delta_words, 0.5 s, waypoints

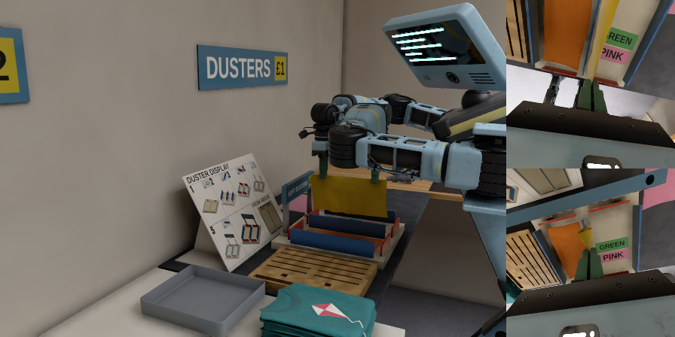R 234 340 1436, 0 100 0, 47 0 88, 2. L 387 338 1358, 1 100 0, 45 0 89, 2. Base. Camera 551, 0 21 98, 100 1 0

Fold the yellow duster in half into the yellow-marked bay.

R right 0 close 2 L right 0 close 2 B500508500
